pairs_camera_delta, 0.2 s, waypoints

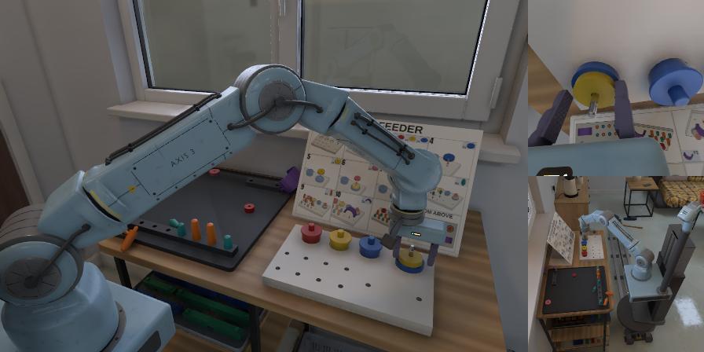R 294 165 734, 4 90 44, -90 -16 40, 57. Base. Camera 532, -3 -90 -44

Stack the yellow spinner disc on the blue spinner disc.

position x=-1 y=-2 z=-1 | base forward=+0 left=+0 turn_left=+0.0
